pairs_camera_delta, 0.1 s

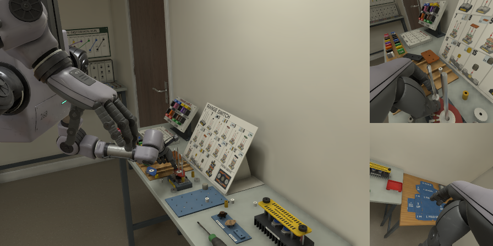R -153 30 646, 4 94 33, 99 0 -12, 96, tips 15 -12 123, 26 105 124, 5 106 125, -16 106 122, -40 102 103. L -46 184 1535, 46 81 37, 25 29 -93, 1, tips 16 -35 125, 21 -58 126, 5 -44 68, -12 -41 60, -27 -39 54. Base. Camera 752, -4 -94 -33

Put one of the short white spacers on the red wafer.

R: position x=+0 y=+0 z=+0 | L: position x=+0 y=+1 z=+0 rotation rx=+0.0 ry=-0.1 rz=+0.1 grip=+1 thumb thumb_x=+0 thumb_y=+1 thumb_z=+0 index index_x=+0 index_y=-1 index_z=+0 middle middle_x=+0 middle_y=+0 middle_z=+0 ring ring_x=+0 ring_y=+0 ring_z=+0 little little_x=+0 little_y=+0 little_z=+0
